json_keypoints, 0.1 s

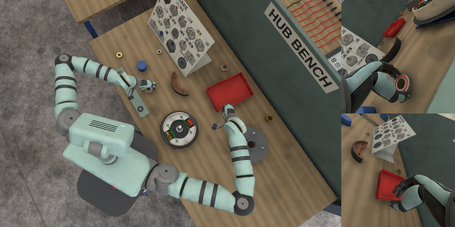R 490 -342 152, 0 0 -100, 94 34 0, 16, tips 13 25 105, 20 53 105, 5 54 106. L 446 89 17, 0 0 -100, -71 70 0, 41, tips 13 -13 105, 21 -67 105, 5 -67 105. Base. Camera 177 -212 1235, 16 9 -98, 49 -87 0
{"right": {"points": [490.9, -342.6, 272.3, 473.7, -348.3, 152.3, 507.2, -336.2, 152.2], "thumb": [12.9, 25.0, 104.6], "index": [20.3, 52.9, 105.0], "middle": [5.2, 53.6, 105.6]}, "left": {"points": [446.2, 88.5, 136.8, 424.6, 110.3, 16.9, 468.0, 67.3, 16.8], "thumb": [12.9, -13.5, 104.5], "index": [20.6, -67.1, 105.3], "middle": [5.2, -67.1, 105.1]}, "base": [0.0, 0.0, 0.000]}

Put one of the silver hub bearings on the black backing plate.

{"right": {"points": [496.1, -352.4, 268.6, 475.2, -358.5, 148.7, 515.8, -345.5, 148.5], "thumb": [12.9, 20.0, 104.6], "index": [20.3, 58.9, 105.0], "middle": [5.2, 58.6, 105.6]}, "left": {"points": [445.9, 88.6, 147.4, 429.6, 105.0, 27.4, 462.3, 72.5, 27.4], "thumb": [14.5, -35.3, 99.4], "index": [19.2, -55.3, 103.7], "middle": [5.1, -56.0, 102.3]}, "base": [0.2, 0.0, 0.000]}
